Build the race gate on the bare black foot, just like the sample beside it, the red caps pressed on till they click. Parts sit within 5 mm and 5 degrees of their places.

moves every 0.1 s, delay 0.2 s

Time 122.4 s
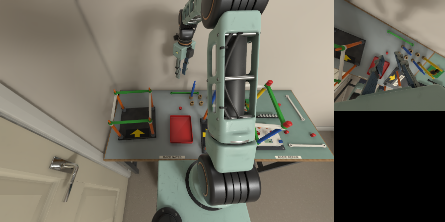C557 R526635406499600500578501562038e532525329 E500557

R535520509501514499500
R522521506501510499500
R510518503501506500500
R503513501500503500500
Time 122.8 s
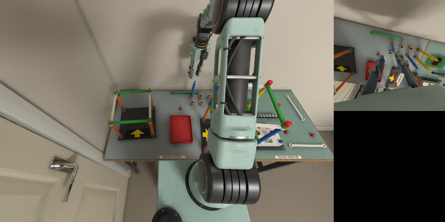C557 R544643410499600500591501542038e538531334 E500557

R500507500
R500503500
hold
hold
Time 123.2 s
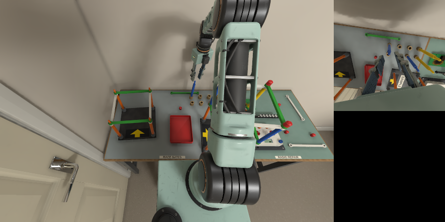C557 R545648411499600500592501539038e538533336 E500557

hold
R499507500
R499517501
R499528501
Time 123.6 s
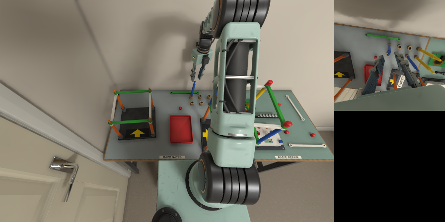C557 R545649411499600500592501539038e538534336 E500557

R499535501
R500532500
R500523500
R500513500
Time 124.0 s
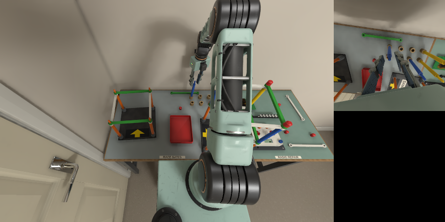C557 R545662411499600499592501539038e538540341 E500557

R500506500
R500502500
R500501500
hold
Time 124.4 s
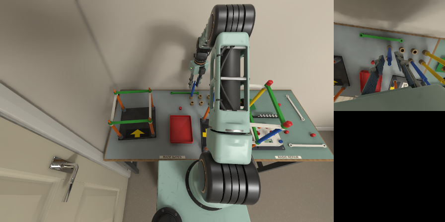C557 R545666411499600500592501539038e539543342 E500557

hold
R500500500500500500470
hold
hold
hold
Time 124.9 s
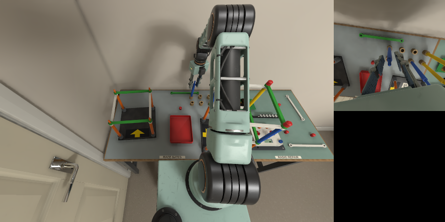C557 R545666411499600500592501539034e539543342 E500557

hold
hold
hold
hold
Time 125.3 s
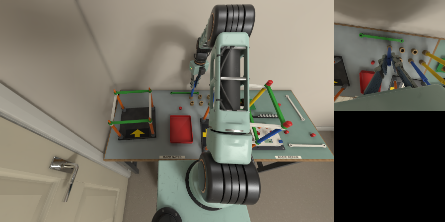C557 R545666411499600500592501539015e539543342 E500557

R500490500
R500480500
R499475499
R497475497
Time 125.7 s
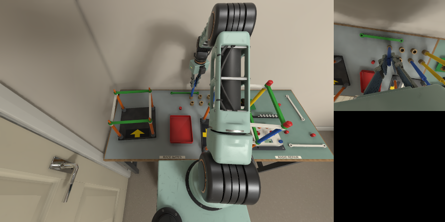C557 R545662411499600500592501539014e539540340 E500557

R488471491
R478467483
R469468477
R465471475
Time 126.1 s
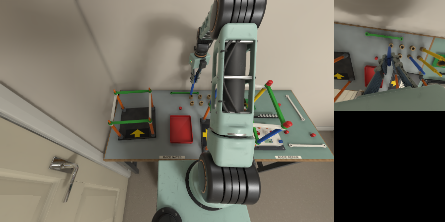C557 R540649407499600500592501539014e536531334 E500557

R464474474
R463475473
R462476473
R462476473
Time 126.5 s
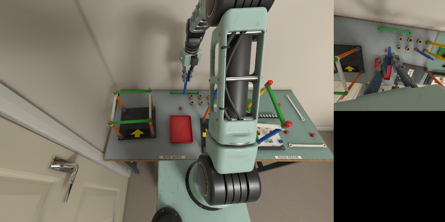C557 R524637396499600500592500539014e529519322 E500557

R462476473
R461476473
R461477473
R461477474
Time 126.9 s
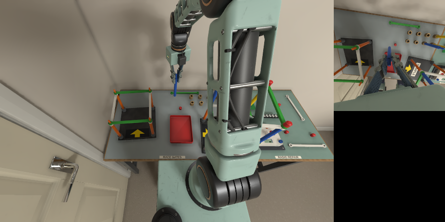C557 R508627384499600500592501539014e523511310 E500557

R461478473
R461479473
R460480473
R460480473
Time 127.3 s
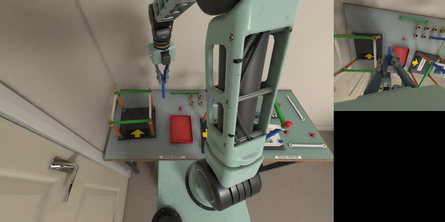C557 R491617372499600500592501539014e520506300 E500557

R459480473
R459481473
R459483473
R459485473
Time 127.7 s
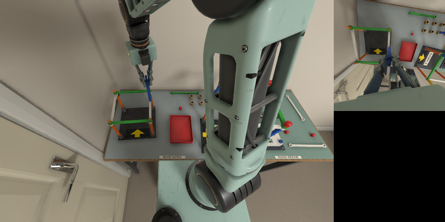C557 R473608359500600500592500539014e517503292 E500557

R458485473
R457487472
R457489473
R456491472
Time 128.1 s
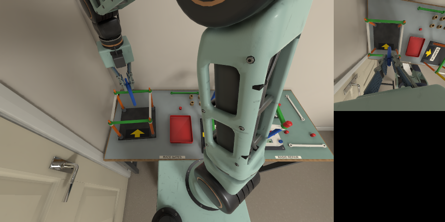C557 R455602347500600500592500539014e513503289 E500557

R457495473
R458500474
R465507478
R474514483
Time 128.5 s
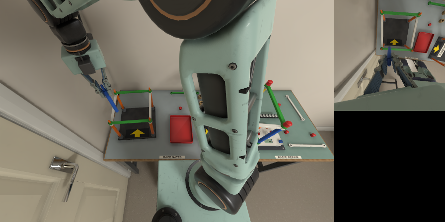C557 R436599335500600499592500539014e506505289 E500557

R486516491
R495513498
R500510500
R500506500
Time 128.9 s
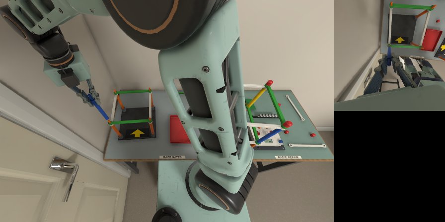C557 R429605331500600499592501539014e501507290 E500557

R500503500
hold
hold
hold
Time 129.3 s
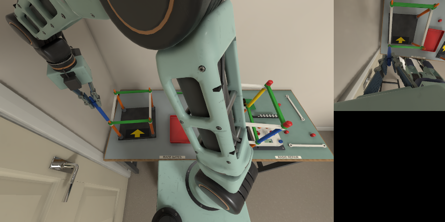C557 R429607331500600499592501539014e501507290 E500557

R500501501
R500503501
R500505501
R500505500
R500505500
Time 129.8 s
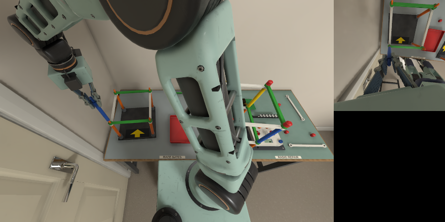C557 R429608331500600499592501539014e500508291 E500557

R500505500
R500506500
R500506500
R500506500
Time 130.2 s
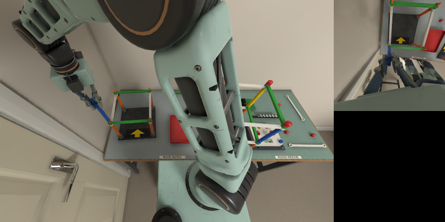C557 R429611331499600499592501539014e500508291 E500557

R500505500
R500505500
R500505500
R500505500
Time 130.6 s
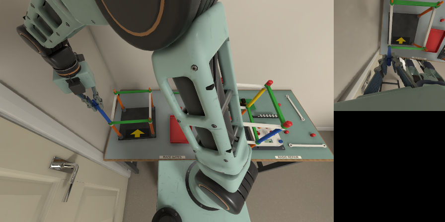C557 R429613331500600499592501539014e499509292 E500557

R500505500
R500504500
hold
hold
